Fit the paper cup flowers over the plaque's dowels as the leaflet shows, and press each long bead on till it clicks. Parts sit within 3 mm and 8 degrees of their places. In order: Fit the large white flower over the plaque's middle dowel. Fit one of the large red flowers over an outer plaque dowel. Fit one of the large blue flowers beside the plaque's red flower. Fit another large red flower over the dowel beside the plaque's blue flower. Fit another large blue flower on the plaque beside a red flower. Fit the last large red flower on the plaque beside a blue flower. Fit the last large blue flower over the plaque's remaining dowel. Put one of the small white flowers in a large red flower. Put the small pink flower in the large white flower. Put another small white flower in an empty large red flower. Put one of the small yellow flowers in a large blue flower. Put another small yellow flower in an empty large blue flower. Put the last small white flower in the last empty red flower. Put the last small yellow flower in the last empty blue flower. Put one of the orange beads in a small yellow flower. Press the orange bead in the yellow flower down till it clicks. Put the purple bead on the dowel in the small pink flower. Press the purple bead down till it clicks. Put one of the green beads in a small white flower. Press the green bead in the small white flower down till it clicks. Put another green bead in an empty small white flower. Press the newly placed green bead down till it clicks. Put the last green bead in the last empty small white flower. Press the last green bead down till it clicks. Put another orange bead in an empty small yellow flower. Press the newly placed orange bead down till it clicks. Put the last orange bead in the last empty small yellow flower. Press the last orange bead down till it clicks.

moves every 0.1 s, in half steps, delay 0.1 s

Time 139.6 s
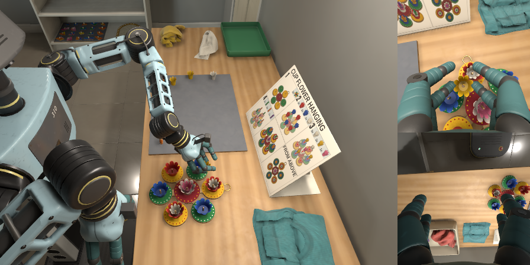C549 R465629299500600500497500600112t519434631i519566631m481566631r481434631e412606254 L514689374563577490483501401026t519521631i519479631m481479631r481521631e457626447

L493524375498514499500
L492528400498512499500
L494530427
L495522458r500497500
Lm500504500
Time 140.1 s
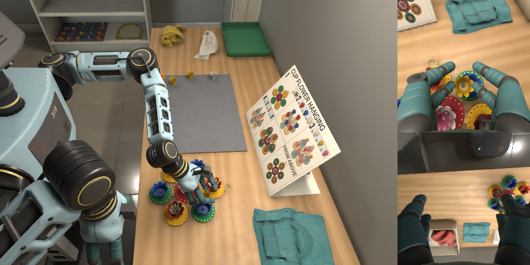C549 R465629299500600500497500600112t519434631i519566631m481566631r481434631e412606254 L513694353562577485476501403026t519521631i519479631m481479631r481521631e459630432

L498504496498502499500
hold
hold
L499498502m500503499r500496499
hold
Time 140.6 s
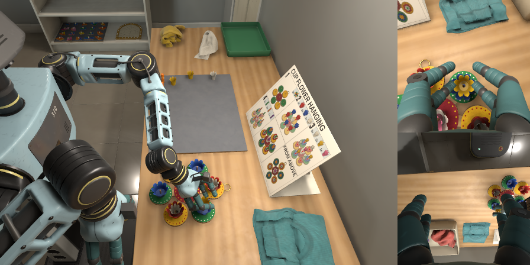C549 R465629299500600500497500600112t519434631i519566631m481566631r481434631e412606254 L513695350562577484475500403026t519521631i519479631m481479631r481521631e459632430

hold
L498498503
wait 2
Lm500503498
L498498503
hold
Lm500503499
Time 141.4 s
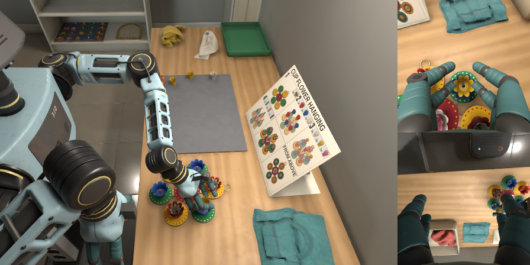C549 R465629299500600500497500600112t519434631i519566631m481566631r481434631e412606254 L513695350562577484475500403026t519521631i519479631m481479631r481521631e459632430

Lr500496499
L499504502
L497510500m500503500
L497516500
L496520502m500503500
L496522502r500496499
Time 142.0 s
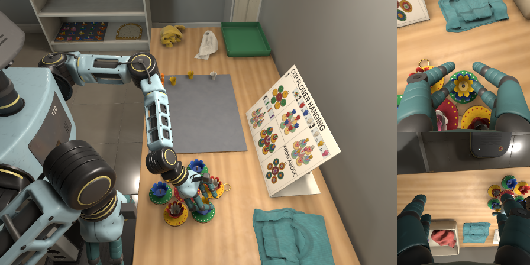C549 R465629299500600500497500600112t519434631i519566631m481566631r481434631e412606254 L513697350562577484475500403026t519521631i519479631m481479631r481521631e459632430

L496520502
L499520502
L499520502
L499520502
L498516503
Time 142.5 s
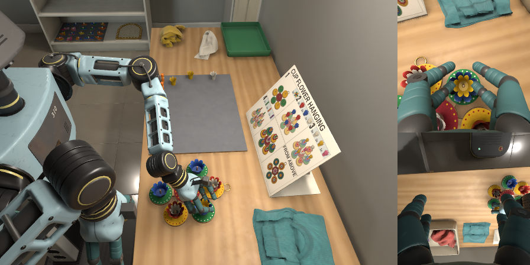C549 R465629299500600500497500600112t519434631i519566631m481566631r481434631e412606254 L513702350562577484475500403026t519521631i519479631m481479631r481521631e459635429

L498510503
hold
L499502502
hold
Lm500504499
hold
Lr500497500
hold
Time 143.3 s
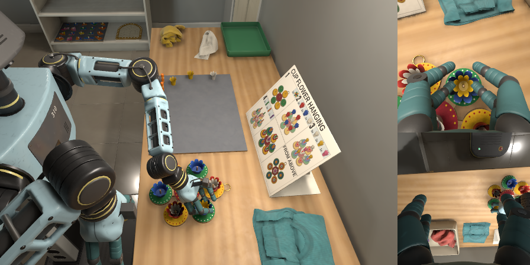C549 R465629299500600500497500600112t519434631i519566631m481566631r481434631e412606254 L513703350562577484475500403026t519521631i519479631m481479631r481520631e459636429

hold
hold
hold
Lt500504500i500496500m500499499r500502499
L499496502t500506500i500494500m500497499r500505499
L499490502t500509500i500491500m500491499r500511499
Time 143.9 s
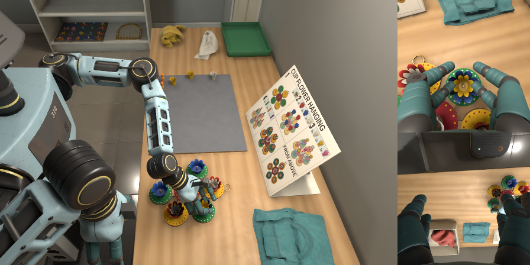C549 R465629299500600500497500600112t519434631i519566631m481566631r481434631e412606254 L513703350562577484475500403030t519523631i519477631m481478631r481521631e459636429

L498482506m500490500r500512500e499484502
L500468526500498500500m500493500r500507500
L505456552500494500500m500497501r500502501
L514454587500490500500
L517458615500486500500
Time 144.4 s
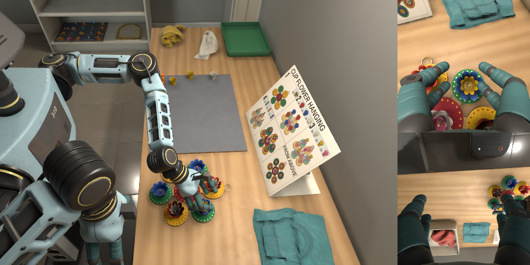C549 R465629299500600500497500600112t519434631i519566631m481566631r481434631e412606254 L514697357563576485477500403045t519531631i519470631m481469631r481531631e459631435

L518466633500484500500
L516474642502482501500
L516480646502482501500
L512484648502482501500
L510486650500482500500e456486600
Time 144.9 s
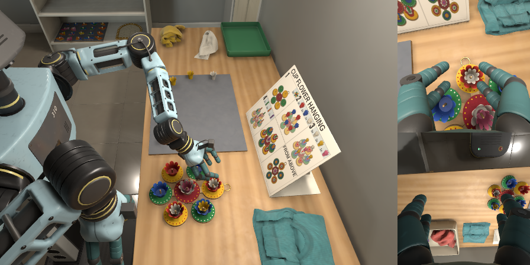C549 R465629299500600500497500600112t519434631i519566631m481566631r481434631e412606254 L518692384564576492488500401045t519531631i519470631m481469631r481531631e454627456

L507490650500482500500e450490598
L505492650500482500500e444488591
L502494651502482501500e440496587
L500494650502482501500e436500582
L499494648502482501500e433504577
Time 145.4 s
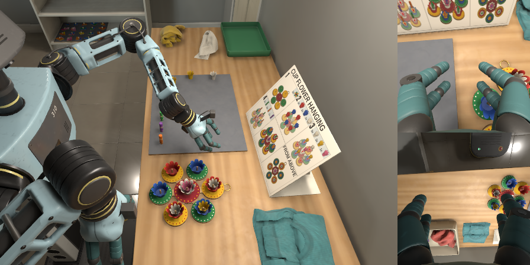C549 R465629299500600500497500600112t519434631i519566631m481566631r481434631e412606254 L519690413564576500500500400045t519531631i519470631m481469631r481531631e443625474

L494496648500482500500e429506572
L492498648500482500500
L489498648500480500500
L486500649500480500500
L483500646502482501500
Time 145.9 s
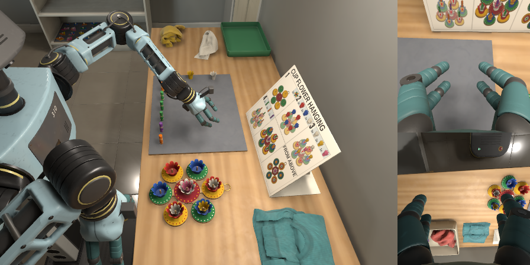C549 R465629299500600500497500600112t519434631i519566631m481566631r481434631e412606254 L518690440564577507511500401045t519531631i519470631m481469631r481531631e431627486

L481500645502482501500
L478502645502482501500
L476502646500482500500e428514530
L473504646501482498500
L471504645501482498500
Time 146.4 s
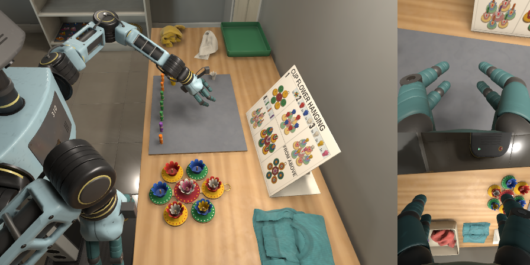C549 R465629299500600500497500600112t519434631i519566631m481566631r481434631e412606254 L514691472562577515524500403045t519531631i519470631m481469631r481531631e412631496

L468506645501482498500
L465506643500482500500
L462508643502482501500
L461510642502482501500
L456512641502482501500
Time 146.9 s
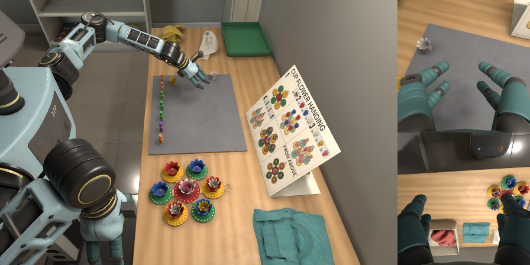C549 R465629299500600500497500600112t519434631i519566631m481566631r481434631e412606254 L509692498560577521534500406045t519531631i519470631m481469631r481531631e402634499

L456514638501482498500
L455516630501482498500
L459518618501484498500
L464522596502488501500
L472524572502490501500
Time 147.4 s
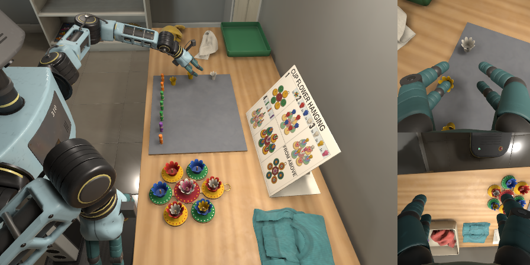C549 R465629299500600500497500600112t519434631i519566631m481566631r481434631e412605254 L500696526557577528545500411045t519531631i519470631m481469631r481531631e394637500

L481516544
hold
L494502508
hold
hold
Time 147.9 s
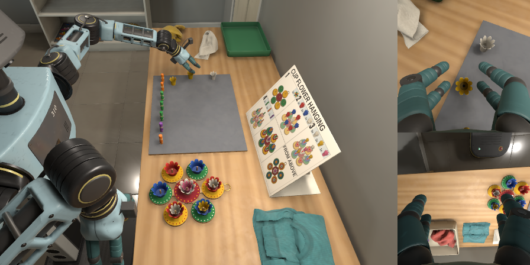C549 R465629299500600500497500600112t519434631i519566631m481566631r481434631e412605254 L498698532556577530547500412045t519531631i519470631m481469631r481531631e394637500

hold
hold
L500498497
L501496496
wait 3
L497516498501500498500
L497534498t500495500i500505500m500505500r500495500
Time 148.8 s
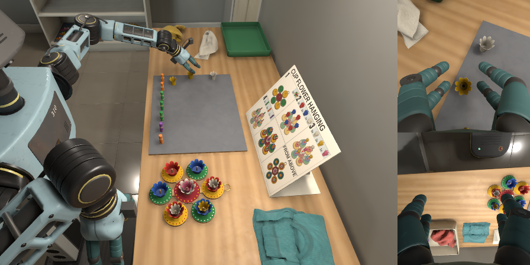C549 R465629299500600500497500600112t519434631i519566631m481566631r481434631e412605254 L498698532556577530547500412045t519531631i519470631m481469631r481531631e394637500

L497544498
L497540498t500495500i500505500m500505500r500494500
L498526499t500499500i500501500m500502500r500498500
Lt500496499i500506498m500507498r500493498
Lt500498500i500503500m500503500r500498500
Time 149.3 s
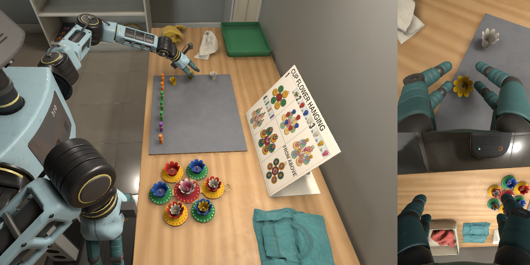C549 R465629299500600500497500600112t519434631i519566631m481566631r481434631e412605254 L498706531557577531547500412035t519526631i519474631m481474631r481525631e396637499

Lt500497500i500505499m500505499r500495499
Lt500495499i500508498m500508498r500491498
Lt500493498i500511497m500512496r500487496
Lt500494498
Lt500495498i500508498m500513496r500487496
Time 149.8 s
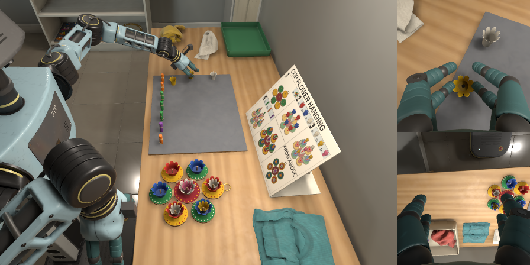C549 R465629299500600500497500600112t519434631i519566631m481566631r481434631e412605254 L498706531557576531547500412020t519519630i519483629m481478630r481521630e396637499

L498490499t500504502i500493503m500500501r500501501
L498478499
L498462499i500491503m500500501
L498450499m500501501
L498458499498500499500
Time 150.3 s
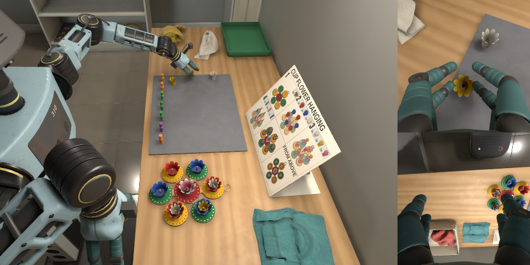C549 R465629299500600500497500600112t519434631i519566631m481566631r481434631e412605254 L498703531557576531547501412024t519521631i519480631m481478631r481522631e395637500

Lm500502500
hold
Lr500499500
hold
Lm500502499r500498500
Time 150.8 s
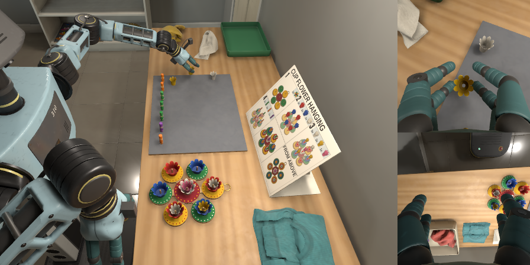C549 R465629299500600500497500600112t519434631i519566631m481566631r481434631e412605254 L498699531557576530547500412026t519521631i519479631m481478632r481522632e394637500

L498494496
L499480484500504500500m500502499
L502464468500508500500
L505456441500514500500r500497499
L509454413500522500500m500503499
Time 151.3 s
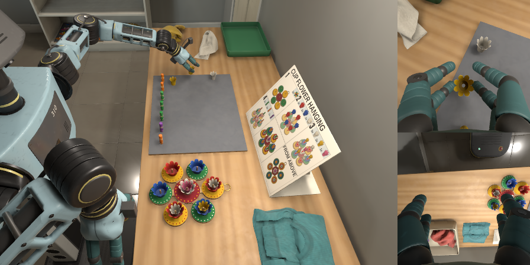C549 R465629299500600500497500600112t519434631i519566631m481566631r481434631e412605254 L498695529558576529545500411026t519521631i519479631m481478631r481522632e392637500

L511460387500528500500
L513464369500534500500r500497499
L512472357500536500500
L508478352500538500500
L505482350500540500500r500497499
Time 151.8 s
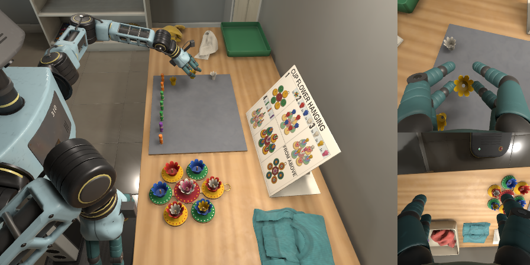C549 R465629299500600500497500600112t519434631i519566631m481566631r481434631e412605254 L501688505562576517527500404026t519521631i519479631m481479631r481522631e391637500

L502486347500540500500
L501488346500542500500
L496490345497542500500r500497499
L492492347497542500500
L489494347497540500500
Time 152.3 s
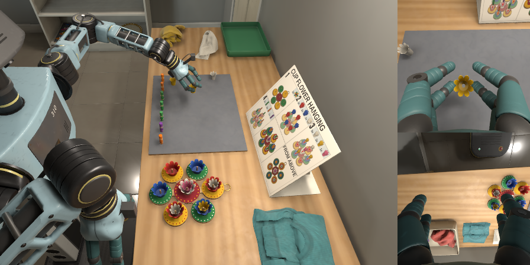C549 R465629299500600500497500600112t519434631i519566631m481566631r481434631e412605254 L502686475565576501500501400026t519521631i519479631m481479631r481521631e395636500

L485498347499540502500
Re502500501 L482500347499542502500r500497499e551484494
L479500347500542500500e557478491
L477500350500542500500
L471502351500540500500
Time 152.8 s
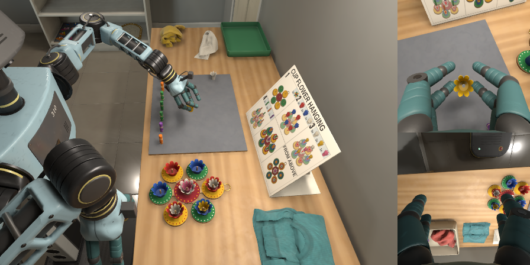C549 R465629299500600500497500600112t519434631i519566631m481566631r481434631e412605254 L499685445562577483473501404026t519521631i519479631m481479631r481521631e405633498

L468504351497540500500
L463506352497540500500m500503500r500497499
L460506353497540500500e581476467
L459508354499540502500
L456508354500542500500m500504499
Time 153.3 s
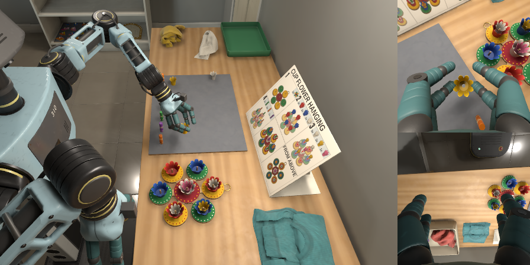C549 R465629299500600500497500600112t519434631i519566631m481566631r481434631e412605254 L494686418556577469450501413026t519521631i519479631m481478631r481521631e416630495

L453512355499542502500
L449514357497540500500r500497500e589488437
L446516357497540500500
L444518360498540499500
L445522369500538500500
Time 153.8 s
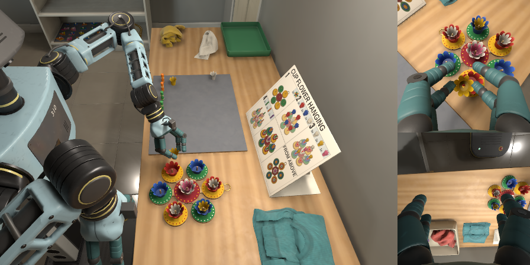C549 R465629299500600500497500600112t519434631i519566631m481566631r481434631e412605253 L484689386544577454427501432026t519521631i519479631m481479631r481521631e438627480

L447524383499534502500
L455528404497526500500
L466530430497520500500e539516447
L478524457
Lr500496499
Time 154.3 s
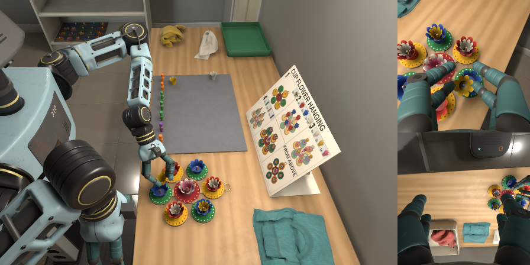C549 R465629299500600500497500600112t519434631i519566631m481566631r481434631e412606254 L475695366534577446415500447026t519521631i519479631m481479631r481521631e449629468

hold
L496502499500502500500
L497500500
hold
hold
hold
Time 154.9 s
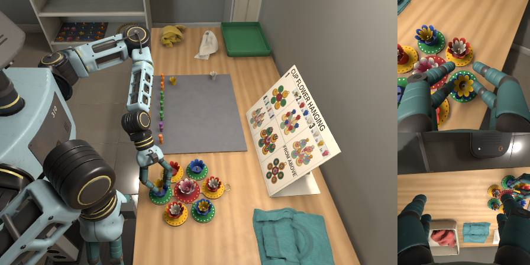C549 R465629299500600500497500600112t519434631i519566631m481566631r481434631e412606254 L474696364533577445414500449026t519521631i519479631m481479631r481521631e449630467

Lm500503498
L498500503
L498500506
hold
hold
Lm500503500
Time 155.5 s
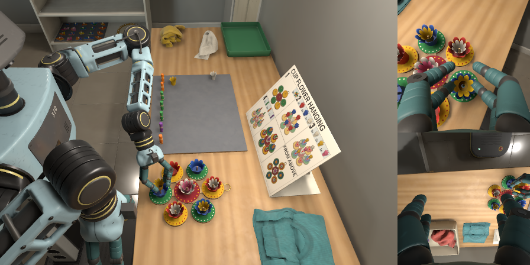C549 R465629299500600500497500600112t519434631i519566631m481566631r481434631e412606254 L474696364533577445414500449026t519521631i519479631m481479630r481521631e449630467

hold
Lr500496498
Lm500504500
hold
Lr500497499
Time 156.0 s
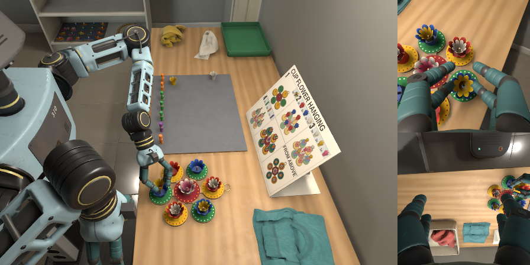C549 R465629299500600500497500600112t519434631i519566631m481566631r481434631e412606254 L474696364533577445414500449026t519521631i519479631m481478631r481520631e449630467

hold
L497502500
L498508499m500504499r500497500
L498514499
L498518499r500497500
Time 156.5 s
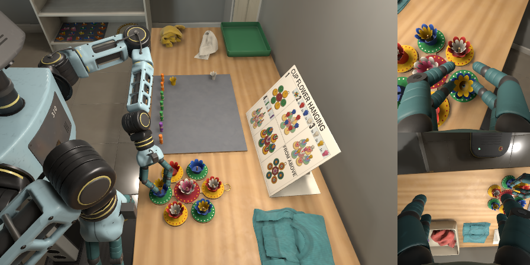C549 R465629299500600500497500600112t519434631i519566631m481566631r481434631e412606254 L474697364533577445414500449026t519521631i519479631m481479631r481521631e449630467

L500518500
L500518500
L499518502
L497520500
L497520500
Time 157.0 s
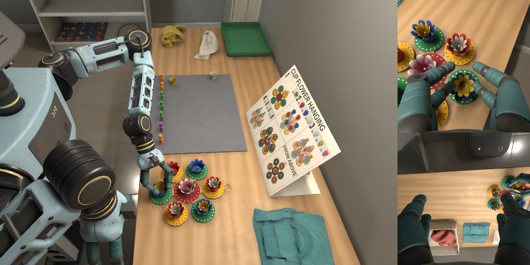C549 R465629299500600500497500600112t519434631i519566631m481566631r481434631e412606254 L474700364533577445414500449026t519521631i519479631m481479631r481521631e450633466

L499518502m500504498
hold
L498506503
hold
Lm500503499
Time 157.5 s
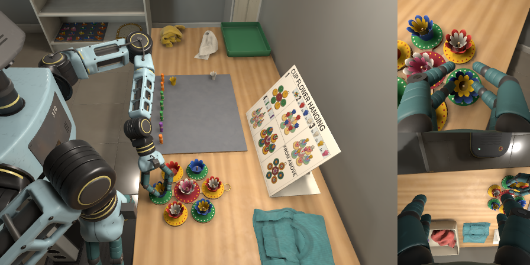C549 R465629299500600500497500600112t519434631i519566631m481566631r481434631e412606254 L474703364533577445414500449026t519521631i519479631m481479631r481521631e450635466

L497500500
hold
Lm500503500
L499500502
Lt500504500i500496500m500499500r500501499
